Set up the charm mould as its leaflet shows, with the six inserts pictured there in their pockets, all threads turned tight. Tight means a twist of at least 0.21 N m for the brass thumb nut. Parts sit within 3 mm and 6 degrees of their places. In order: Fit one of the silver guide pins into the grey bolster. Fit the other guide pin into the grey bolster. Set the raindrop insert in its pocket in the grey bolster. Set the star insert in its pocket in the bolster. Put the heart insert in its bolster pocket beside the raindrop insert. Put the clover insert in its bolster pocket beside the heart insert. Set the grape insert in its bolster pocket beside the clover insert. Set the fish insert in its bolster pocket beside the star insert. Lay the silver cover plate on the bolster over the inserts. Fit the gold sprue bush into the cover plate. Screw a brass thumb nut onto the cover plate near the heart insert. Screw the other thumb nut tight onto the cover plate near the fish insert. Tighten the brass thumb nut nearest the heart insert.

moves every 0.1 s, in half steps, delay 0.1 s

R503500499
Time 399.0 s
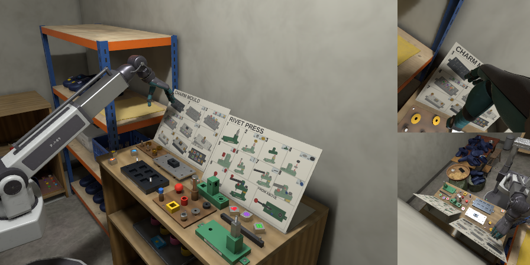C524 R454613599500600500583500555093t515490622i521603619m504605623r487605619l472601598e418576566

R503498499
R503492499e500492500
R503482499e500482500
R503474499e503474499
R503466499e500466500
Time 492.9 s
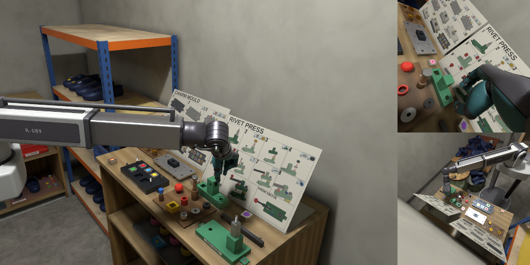C524 R524638473500600500537500593036t515522622i523573623m506573623r491532578l482532570e490588447

R590522446499528497500
R582542452499528497500
R560568466500530500500
R539588479500528500500
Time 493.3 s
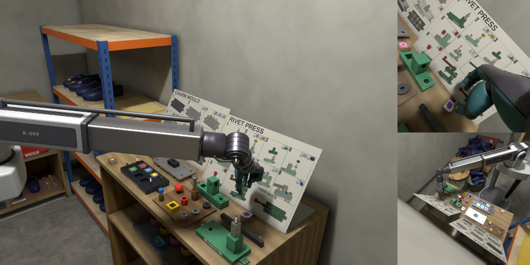C524 R543647461499600501559500581036t515522622i523573623m506573623r491532578l482532570e505595438

R518582491499518497500
R505564498499510497500
R499536502
R499512502
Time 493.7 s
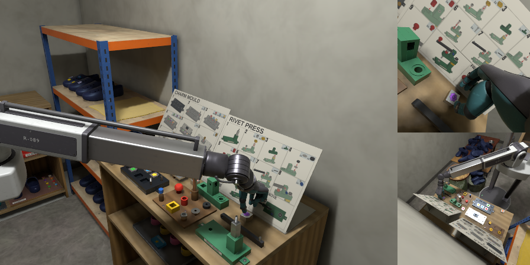C524 R546660459500600501566500575036t515522622i523573623m506573623r491532578l482532570e505606438

hold
hold
hold
R496516501t500497500i500503500m500503500
R492532499i500504500m500504500
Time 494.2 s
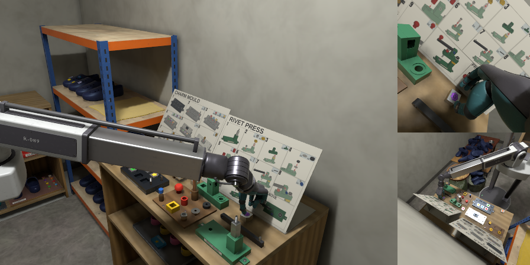C524 R546661459500600500566500575036t515522622i523573623m506573623r491532578l482532570e505607438

R494534498
R498528499
R499518502
hold
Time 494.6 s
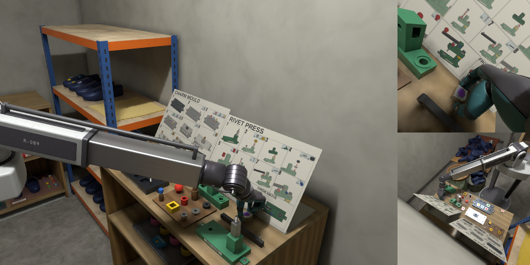C524 R544668459500600500566500575042t515519622i523577623m506577623r491532578l482532570e504613438

hold
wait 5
Rt500504500i500496500m500496500
Rt500506500i500495500m500494500
Ri500495500
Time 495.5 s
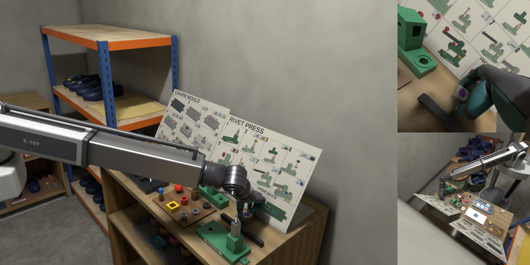C524 R544668459500600500566500575038t515521622i523575623m506575623r491532578l482532570e504614438

Rt500504500i500495500m500494500
Rt500502500i500498500m500498500
Rt501511497i500494499m500494498r500499497l501500499
Rt503523492i499489498m500489496r500499496l501499496
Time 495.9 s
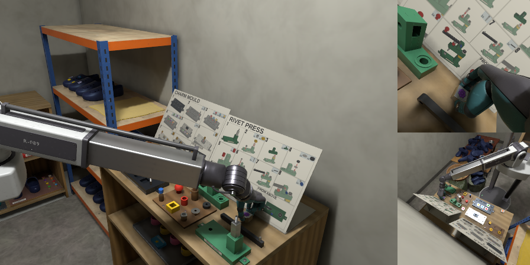C524 R544668459500600500566500575030t515525622i523570623m506570623r491532578l482532570e504614438

Rt503528488i498486496m499486494r500499496l502499496
R499488502t503526490i498486497r500499496l502499496
R499468502500498500500t503526490i498485497m499485495r500499496l502500496
R499442502500492500500t503527490m500485495r500499496l501499496
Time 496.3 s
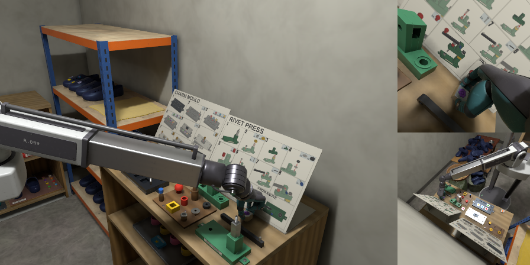C524 R544666459500600500566500575026t515528621i523569623m506569622r492530574l483531565e504613438

R500418500499482502500t502525490m500486495r500499496l501499496
R492406506499474502500t502521492i500488497m500489496r500499496l500500497
R478404516500472500500t501516495i500491498m500491497r500499496l500500498
R455418527500472500500t501513497i500493499m500493498r500499496l500500498
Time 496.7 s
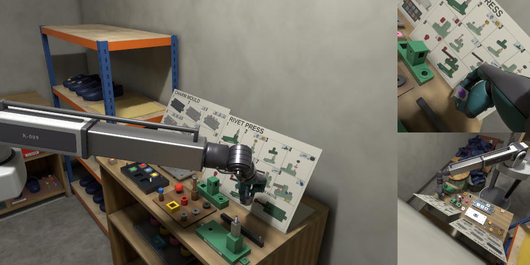C524 R543648460500600500554500584026t515527622i524569623m506568623r492529570l484530560e506599437

R431444540500470500500t501511497i499495499m500494498r500500496l500501498
R417470550501470503500t501511497m500495498r500500496
R410488552501472503500t501510497i499496499
R408496553499472502500t501511497i499495499r500500497
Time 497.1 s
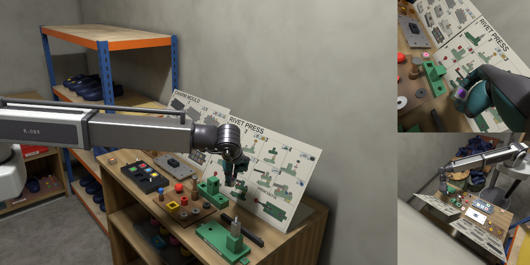C524 R527638469500600500534500594028t515526622i524569623m507569623r492529566l483531557e497587442

R407500555499470502500t501516495i499492498m499492497
R408500553501470503500t502520493i499489498m499489496
R408502553501470503500t502522492
R408502553499470502500t502524491i499488497m500488496
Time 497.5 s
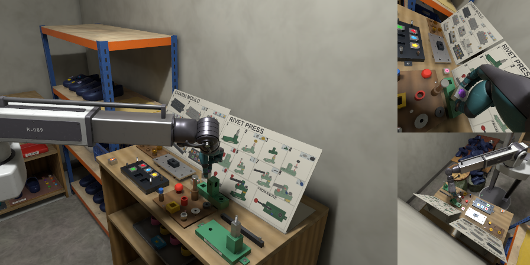C524 R507637481500600500513500599027t515527622i523569623m506569622r492529565l483531557e483587451

R407500555499472502500t502523492
R408500553501472503500t502522492
R408500553501470503500i499489498
R408500553501470503500
